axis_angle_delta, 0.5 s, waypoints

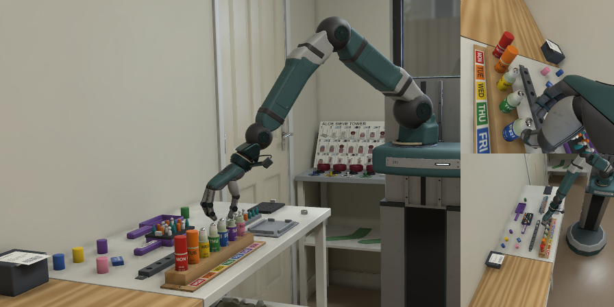R 523 -394 118, 2 -2 -100, 75 -67 2, 31, tips 15 24 124, 21 70 126, 4 70 125. Base. Camera 1925 463 487, -86 -50 -12, -50 86 -4

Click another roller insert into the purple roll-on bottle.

position: -1.3 -7.7 -1.0; rotation: 0.13 0.13 -0.98 6.1; thumb: 0.0 0.0 0.0; index: 0.0 0.0 0.0; middle: 0.0 0.0 0.0
base: 0.0 0.0 0.0
